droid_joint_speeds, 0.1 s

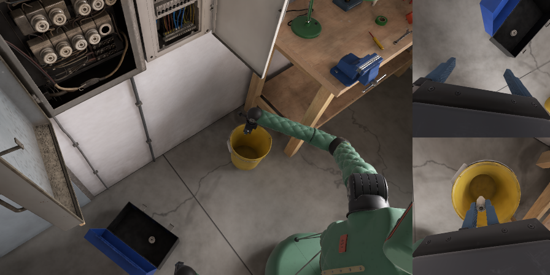R joints -17 45 24 98 45 -91 1, 498 -772 397, 7 -7 -100, -20 -98 5, 19. L joints 22 12 -23 101 14 -101 25, 777 134 443, 26 0 -96, 0 -100 0, 110. Torso joints 397. Camera 672 235 2042, 4 -49 -87, -99 -15 4

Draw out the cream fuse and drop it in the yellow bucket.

[0.00, -0.02, 0.01, -0.29, 0.20, -0.10, -0.11, 0.91, 0.00, 0.00, 0.00, 0.00, 0.00, 0.00, 0.00, 0.00, 0.000]
